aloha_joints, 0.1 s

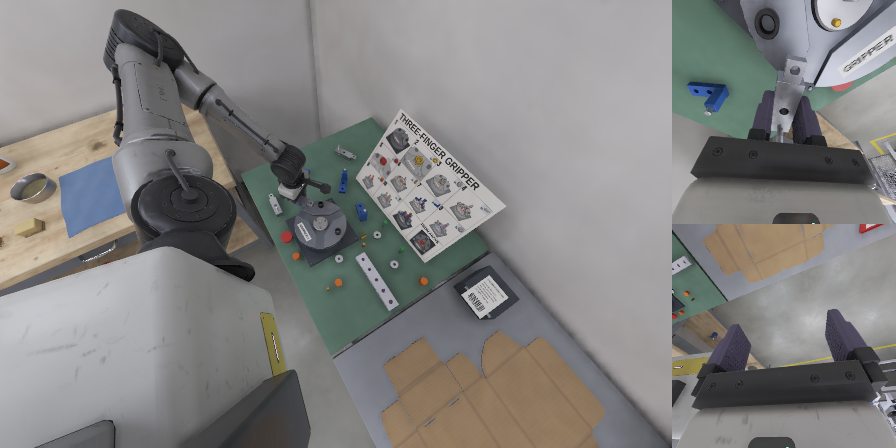R joints 13 122 6 122 127 -89 30, 319 -408 546, 0 0 -100, 0 -100 0, 94. L joints 59 101 -109 132 55 -52 -2, 194 462 119, -1 1 -100, -72 -70 0, 26. Torso joints 501. Base. Head 70 66. Camera 180 56 767, 14 38 -91, 94 -34 0
[1.024, 1.755, -1.905, 2.308, 0.961, -0.902, -0.040, 0.27, 0.230, 2.135, 0.108, 2.133, 2.225, -1.560, 0.522, 1.00, 0.501, 0.000, 0.000, 0.000, 1.222, 1.151]

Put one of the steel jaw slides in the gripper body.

[0.999, 1.668, -1.927, 2.354, 0.850, -0.936, 0.076, 0.12, 0.231, 2.134, 0.107, 2.134, 2.226, -1.559, 0.524, 1.00, 0.501, 0.000, 0.000, 0.000, 1.221, 1.151]
